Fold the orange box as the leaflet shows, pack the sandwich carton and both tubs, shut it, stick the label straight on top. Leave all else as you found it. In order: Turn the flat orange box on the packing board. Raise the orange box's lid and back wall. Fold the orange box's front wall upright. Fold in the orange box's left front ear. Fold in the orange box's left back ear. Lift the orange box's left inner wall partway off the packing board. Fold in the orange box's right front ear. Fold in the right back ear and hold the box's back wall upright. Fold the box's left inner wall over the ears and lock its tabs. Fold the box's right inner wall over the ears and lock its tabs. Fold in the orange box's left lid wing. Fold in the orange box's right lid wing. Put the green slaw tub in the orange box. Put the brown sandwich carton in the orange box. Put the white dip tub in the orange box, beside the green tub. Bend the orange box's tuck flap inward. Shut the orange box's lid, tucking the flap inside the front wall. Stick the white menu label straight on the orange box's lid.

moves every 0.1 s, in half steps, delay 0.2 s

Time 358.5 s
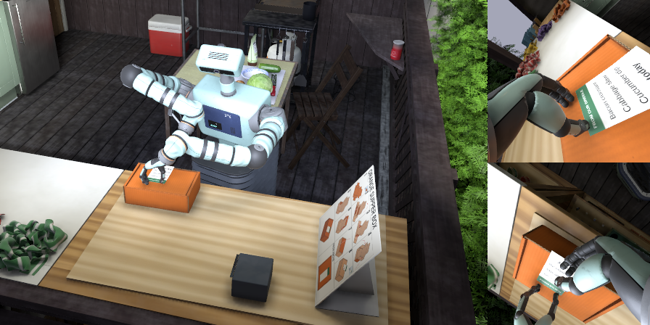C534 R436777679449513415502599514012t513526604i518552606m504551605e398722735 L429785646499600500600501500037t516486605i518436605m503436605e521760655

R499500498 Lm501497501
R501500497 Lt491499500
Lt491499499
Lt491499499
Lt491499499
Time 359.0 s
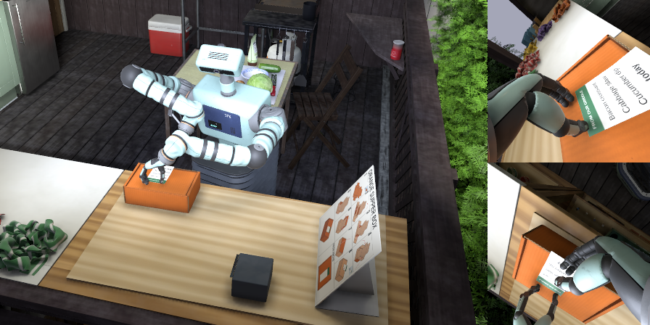C534 R437777679448513415502599514013t513527604i518552606m504552605e398722735 L429785646500600500600500500037t514486605i518436605m503436605e521760655

hold
R498500501499492498500t500498501i500502500m500503500
R498504501501478497500
R497506503502470495500t500498500
R497506503502468493500
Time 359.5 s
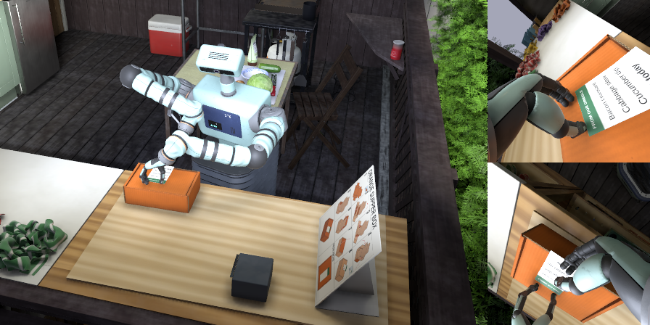C534 R437777679455514412502599514016t513525605i518554606m504554605e395723737 L429785646499600500600501500037t512485604i518436605m504435605e521760655

R496512501504470494500
R497518499506472494500 Lt494499499
R497524499509480495500
R499528496509490497500 Lt495499500
R500526489510498499500 Lt498499500
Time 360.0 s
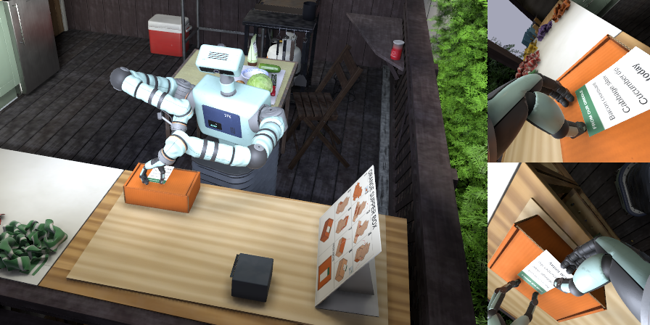C534 R437781679479519404504598519018t513524604i518554606m504555605e385729743 L429785646499600500600501500037t510485604i518436605m504436605e521760655

R499518479508500499500 Lt499499501
R497510478e504502492 Lt500500501
Re501500497
Lt501500500
R499498498 Lt501501500
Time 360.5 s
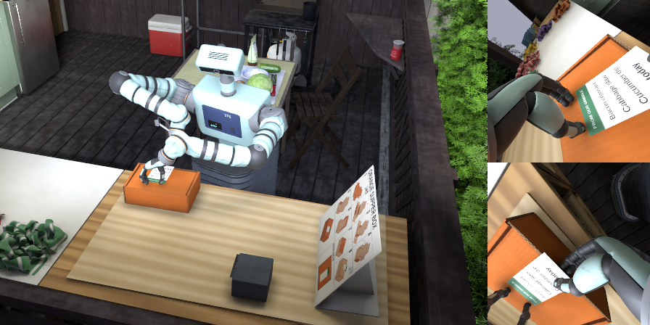C534 R436787676482525405504597525018t513524604i518554606m504555605e384732741 L429785646499600500600501499036t510485605i518436605m504436605e521760655

Lt502501500
hold
Ri500500499 Lt503501500m499497501
R501496497502500499500 Lm499497502
R501492497504500499500 Lt504501501
R501490496504500499500m499499500 Lt505501501m499497502
R500488494506500500500
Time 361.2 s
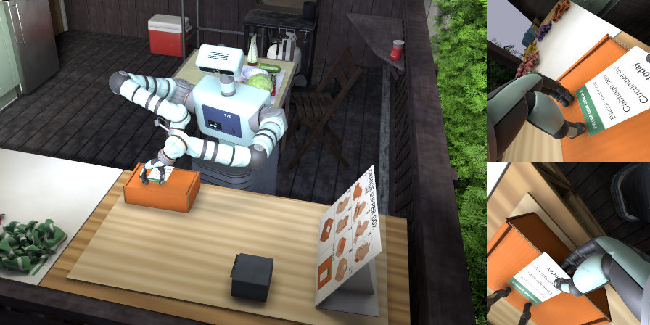C534 R436786676482526405505597526018t513524604i518554605m504555605e384732741 L429785646499600499600501499037t510485604i518436605m504436605e522760655

R500486494510500499500 Lt505501501
R499486492512500498500i500498500 Lt506501501
R498486488514500497500 Lt506501500
R497486486516500497500i500495500 Lt507501500
R498490488512500498500
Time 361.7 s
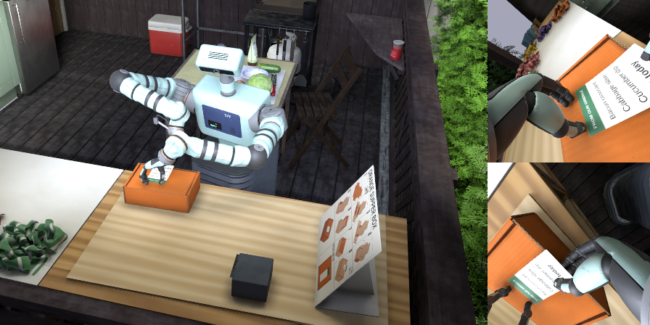C534 R437784675482534408506594533019t513524604i518558606m503554605e385731742 L429785646499600499600501499036t510485605i518436605m504436605e521760655

Ri500490499 Lt506501500
R499496492i500489498
Ri500487497 Lm499497502
Ri499486497
Ri499485496
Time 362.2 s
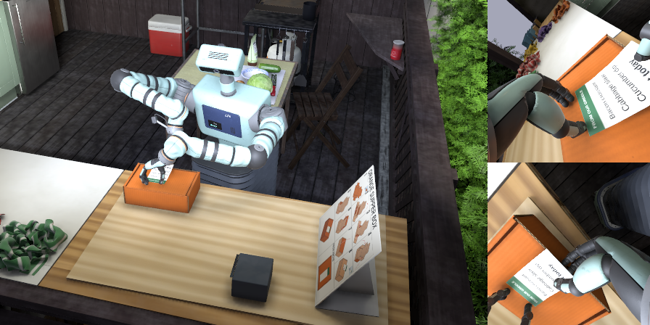C534 R436782674483543411508590542021t513524604i518561607m503554605e386730741 L429785646499600499600501499037t512485604i518436605m503436605e522760655

Ri499485496
R499494498i499484495 Lt507501501
R500492500496500499500 Lm500496502
R501494502494500500500i500495499
R498492501494500502500i500507502 Lm500496501
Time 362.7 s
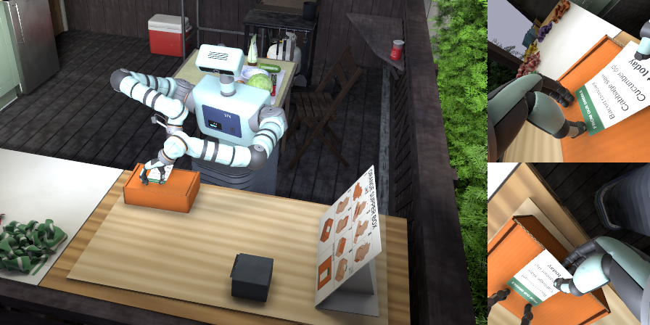C534 R436782674483542411508591541014t513524604i517548603m503554605e386729742 L429785645499600499600501499037t512485604i518436605m503436605e522760655

R499492496494500502500i501509503
R500496494m501500500 Lt507502500
R499498492498500501500i500503501
R497498492498500501500
R498498494 Lt507503501m499497502
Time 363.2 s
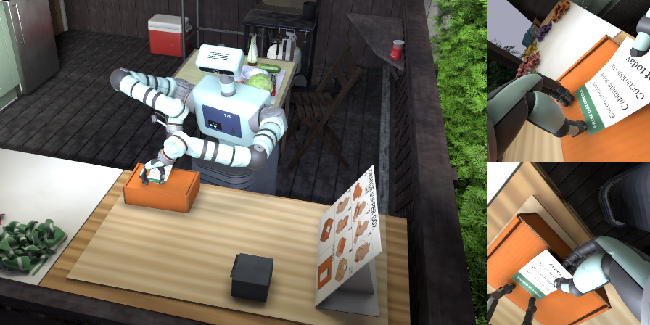C534 R436781673482538409507592537017t513524604i518553605m503554605e386729742 L429785645499600499600501499036t513485604i518436605m504435605e522760655

hold
hold
hold
hold
Ri500499500m500499500
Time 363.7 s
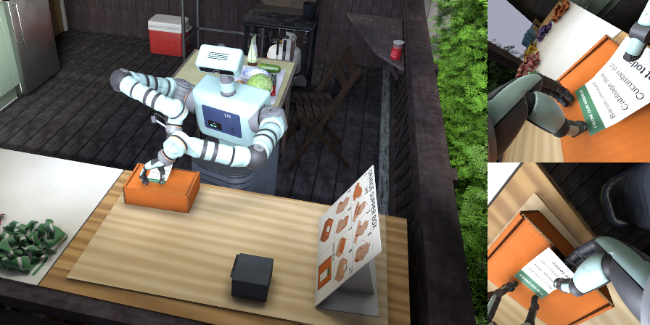C534 R436781672482537409507593537017t513524604i517554605m504554605e386729742 L429785645499600499600501499036t513485605i518436605m503436605e522760655

Rt500505500i500495500m500495500 Lt507503500
hold
Ri500494500m500495500 Lt507504500
Rt500504500i500494500m500495500
Rt500504500i500494500m500495500
Rt500504500i500494500m500494500
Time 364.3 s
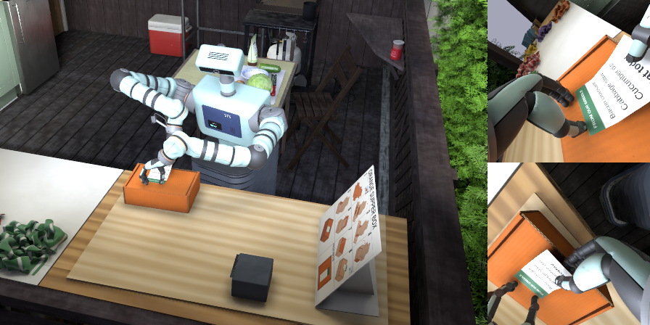C534 R436781672482537409507593537007t513529604i518548606m504549606e386729742 L429785645499600499600501499037t513485604i518436605m503436605e522760655

Rt500504500
Rt500505500
Rt500504499i500496499m500499499
Rt501509496i500495498m500497498
Rt501510496
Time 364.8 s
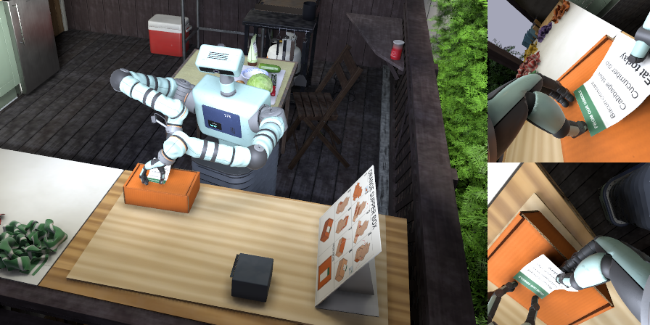C534 R436781672482537409507593537000t513532605i518542605m504543606e386729742 L429785646499600499600501499038t514486604i518436605m503436605e522760655

R500498500t501509496i499495498 Lt503501500m500496501
Rt501509497i499493498m500495498
Lt502501501
Rm500496498 Lt499496500i500502500m500501500
Lt498489499i500506500m500504500
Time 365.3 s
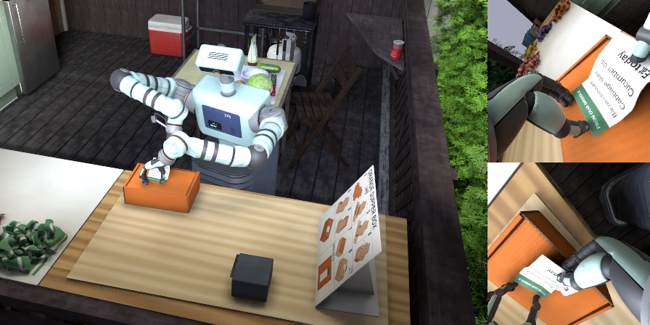C534 R436781672482537409507593537000t513533604i518541605m504542605e386729742 L429785646499600499600501499038t516487604i518436605m503435605e522760655

Rt502511496i499496498 Lt499482497i500510499m500507499
R499494496506500498500 Lt499483497m500506499
R497486492514500497500 Lt499488498i500503500m500503500
R496482489518500496500 Lt498504500i500491501m500496501
R496480489520500495500 Lt498507501i500488501m500495501
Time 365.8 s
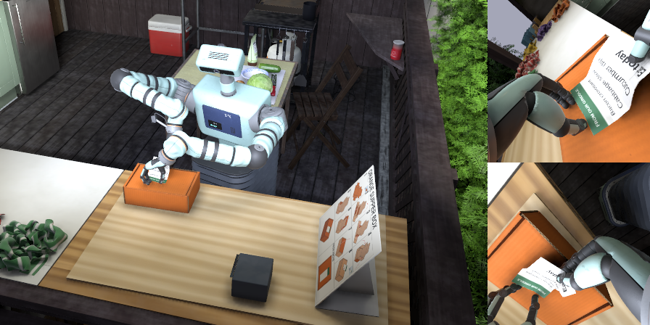C534 R436780672482540410508592540000t512533604i518540605m503542605e386729741 L429785646500600500600500499025t515481604i518445604m503441604e522760655

R497484492514500497500 Lt497507501i500487501m500494501
Lt497507501i500489501m500494501
Li500491501m500495502
L500498500t497507501m501496502
Lm501496502
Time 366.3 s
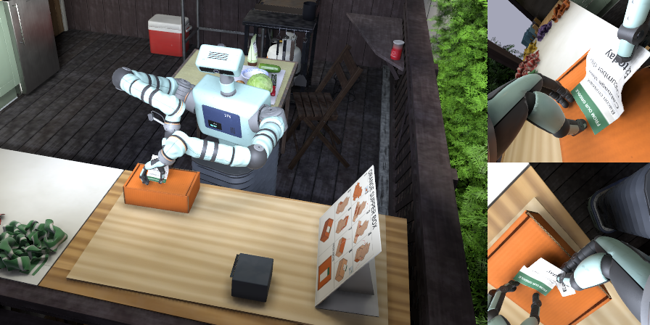C534 R435777670483551415510586550000t512533604i518540605m503542605e388727740 L429785646499600500600501499034t514483604i518436605m503437604e521760655

Lt499503500i500499500
Lt501498500i500505500
Lt501497500i500506500m499496501
Lt501497500
R500492500506500498500 L503508501
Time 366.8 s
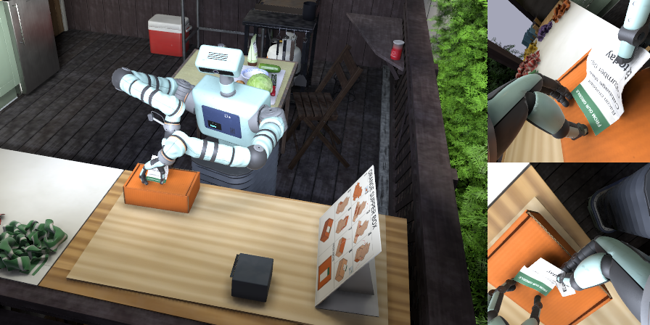C534 R435777670483551415510586550000t512533604i518540605m503542605e388727740 L429785645499600500600501499041t512488605i518433606m504436606e522760655

R501484496514498497500 L504518501
R499480492518498496500 L504520499501500497500
R498482488516500497500
R497490491510500499500 Lt501500500m500499501
R499496496 Lm500500501
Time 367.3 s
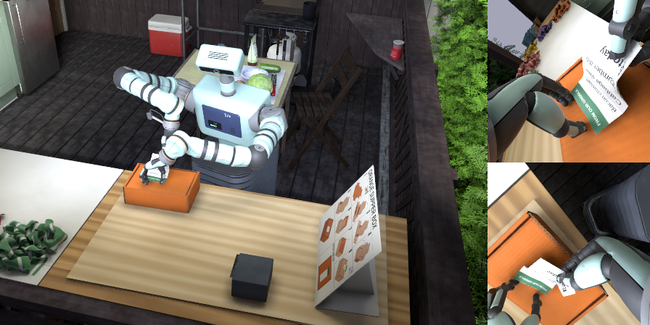C534 R435774669485558420511582557000t512533604i518540605m503542605e390726739 L429785646499600500600501499038t512485605i518435606m503434605e522760655

hold
Lt502500500
L504518499i500501499m500500501
L506498498501504497500m500501501
L508474497501508497500
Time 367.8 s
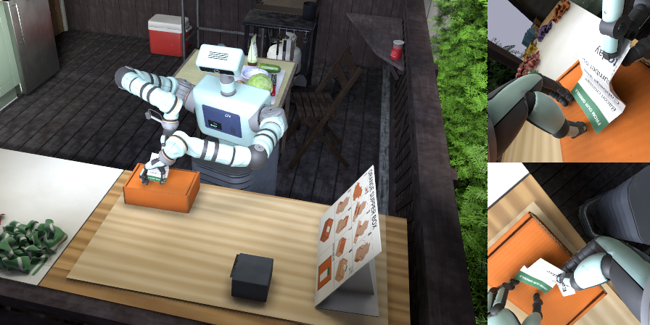C534 R435773668486561422511579560000t512533604i518540605m503542605e391725738 L429785646499600500600501499038t512486604i518436606m503434605e522760655

L522458497500510500500
R503494503500502500500 L542456498500512500500t499500500i500499501m500501500
R503488501501508491500 L554464496500512500500m500501499
R499480492502514480500t502512496i500497499 L557470493500512500500
R494482483503516478500 L556474491499512498500
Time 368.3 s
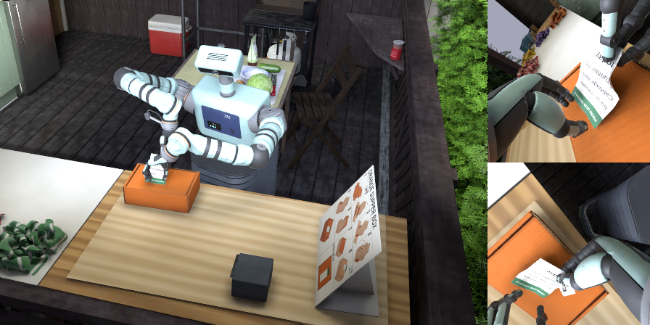C534 R435773668485562423512579560000t512533604i518540605m503542605e391725738 L434779644500600500600500492037t514486604i518436605m503435606e525757655

R493486479504514482500 L554476490501510497500
R495494479506508487500 L536482494502506499500
R497504480508504493500
R498512488508502497500i499495498
R499520498506500500500
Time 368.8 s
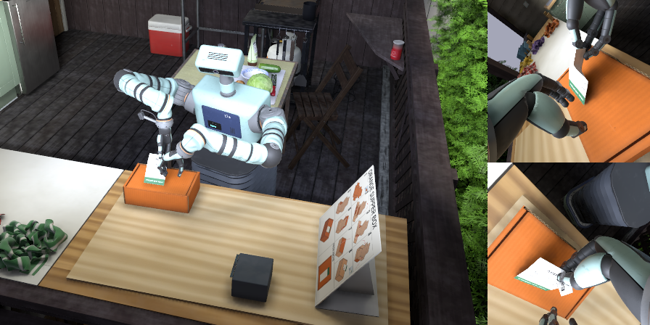C534 R434770662487568428532572562000t513534604i519541605m503542605e392728736 L447773642499600500598501482037t513485604i518436606m503436605e535756653

R500522506
R501522510
R502522512
R503522514
R503522514502500499500
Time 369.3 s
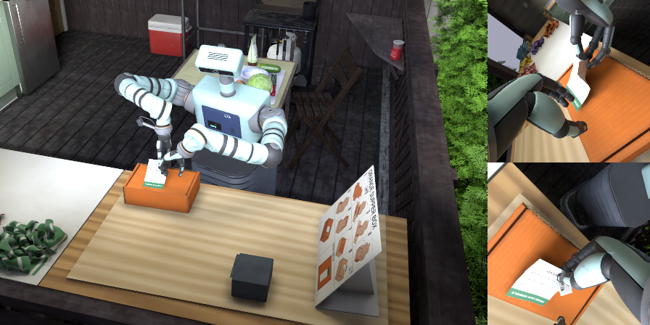C534 R434775662487571430533569564000t513534604i518541605m503542605e392730735 L447773642500600500598500482037t513485604i518436606m503436605e535756653

R501522510
R500514506
R501504504
hold
hold
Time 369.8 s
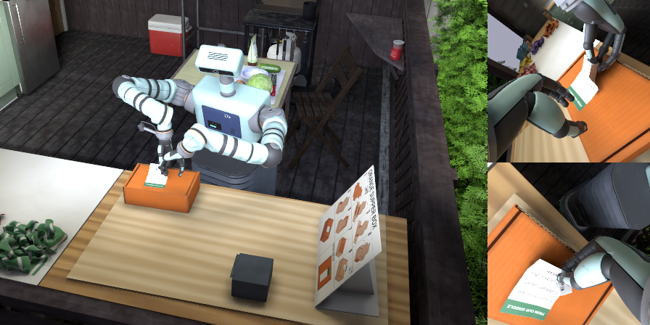C534 R434781664487571431533569565000t513534604i518541605m503542605e390733735 L447773642500600500598500482037t513485604i518436606m503436605e535756653

hold
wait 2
R499496504
hold
hold
R501498504
